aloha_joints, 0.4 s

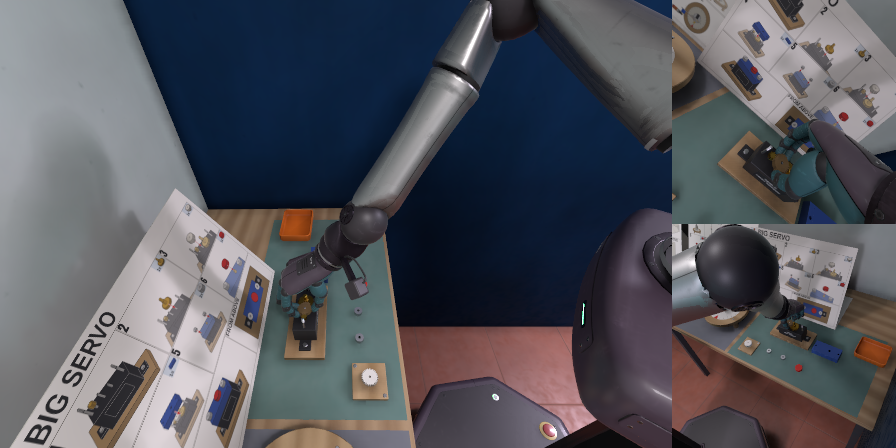R joints 22 74 39 104 21 -15 -83, 521 166 72, 0 0 -100, 71 70 1, 21, tips 15 28 124, 24 64 125, 7 64 125, -10 40 65, -21 39 58. Torso joints 791. Base. Camera 257 384 616, 46 -57 -69, -79 -61 -3
[0.391, 1.286, 0.687, 1.808, 0.374, -0.257, -1.448, 0.22, 0.015, 0.028, 0.124, 0.024, 0.064, 0.125, 0.007, 0.064, 0.125, -0.010, 0.040, 0.065, -0.021, 0.039, 0.058, 0.791, 0.000, 0.000, 0.000]

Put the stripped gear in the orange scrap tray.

[0.387, 1.235, 0.686, 1.831, 0.396, -0.241, -1.436, 0.06, 0.016, 0.040, 0.121, 0.023, 0.059, 0.123, 0.006, 0.057, 0.122, -0.010, 0.040, 0.060, -0.020, 0.040, 0.055, 0.791, 0.000, 0.000, 0.000]
